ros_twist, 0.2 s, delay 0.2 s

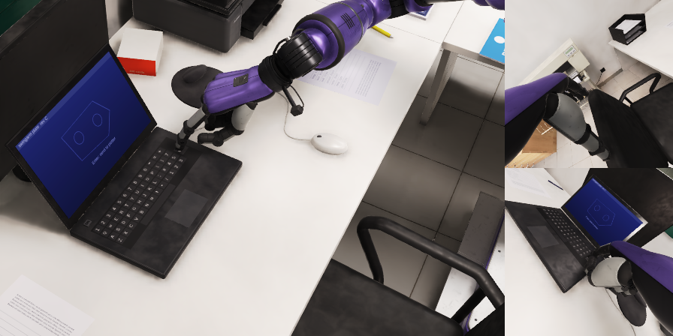R 423 -952 30, 6 -5 -100, 41 -91 7, 0, tips 57 137 166, 50 193 212, 9 70 112, -17 66 102, -39 66 95. L 658 -80 424, 0 0 -100, -100 0 0, 168, tips 26 18 216, 37 -182 218, 7 -183 219, -22 -184 213, -49 -181 180. Camera 1657 -364 1511, -61 -25 -75, -44 89 7

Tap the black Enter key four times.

right_twist: {linear: {x: 0.002, y: 0.001, z: 0.003}, angular: {x: 0.00, y: 0.00, z: 0.00}}
right_gripper: {position: 0.000}
right_thumb: {thumb_x: 0.000, thumb_y: 0.000, thumb_z: 0.000}
right_index: {index_x: 0.000, index_y: 0.000, index_z: 0.000}
right_middle: {middle_x: 0.000, middle_y: 0.000, middle_z: 0.000}
right_ring: {ring_x: 0.000, ring_y: 0.000, ring_z: 0.000}
right_little: {little_x: 0.000, little_y: 0.000, little_z: 0.000}
left_twist: {linear: {x: 0.000, y: 0.000, z: 0.000}, angular: {x: 0.00, y: 0.00, z: 0.00}}
left_gripper: {position: 0.168}
left_thumb: {thumb_x: 0.000, thumb_y: 0.000, thumb_z: 0.000}
left_index: {index_x: 0.000, index_y: 0.000, index_z: 0.000}
left_middle: {middle_x: 0.000, middle_y: 0.000, middle_z: 0.000}
left_ring: {ring_x: 0.000, ring_y: 0.000, ring_z: 0.000}
left_little: {little_x: 0.000, little_y: 0.000, little_z: 0.000}
